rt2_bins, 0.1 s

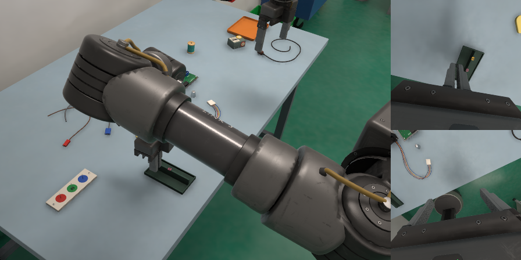R 569 -277 244, 0 0 -100, 0 -100 0, 110. L 532 197 75, 0 0 -100, 33 -94 0, 6. Base. Camera 40 608 794, 49 -55 -68, -70 -71 7

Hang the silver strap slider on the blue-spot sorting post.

0 128 128 128 128 128 128 0 141 142 128 128 128 132 240 128 128 128
